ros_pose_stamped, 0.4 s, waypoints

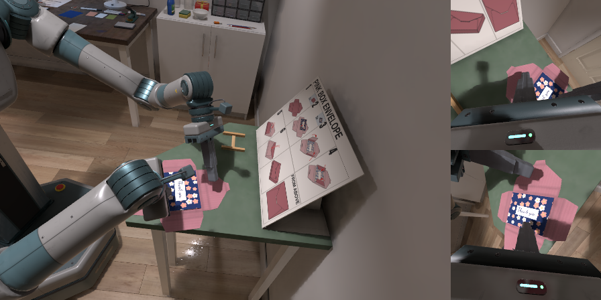R 641 9 41, -8 54 -84, 49 -71 -51, 0. L 746 96 55, 38 -40 -84, -28 -91 31, 0. Base. Camera 839 -350 611, -11 71 -70, 95 27 12
right_pose: {position: {x: 0.6413, y: 0.0085, z: 0.0413}, orientation: {x: -0.924, y: -0.254, z: -0.034, w: 0.285}}
right_gripper: {position: 0.0000}
left_pose: {position: {x: 0.7462, y: 0.0962, z: 0.0555}, orientation: {x: 0.952, y: -0.103, z: 0.219, w: 0.186}}
left_gripper: {position: 0.0000}
base: {forward: 0.0000, left: 0.0000, turn_left: 0.000}

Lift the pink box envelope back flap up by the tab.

right_pose: {position: {x: 0.6399, y: 0.0193, z: 0.0244}, orientation: {x: -0.924, y: -0.254, z: -0.034, w: 0.286}}
left_pose: {position: {x: 0.7815, y: 0.1126, z: 0.0519}, orientation: {x: 0.956, y: 0.065, z: 0.210, w: 0.194}}
left_gripper: {position: 0.0001}
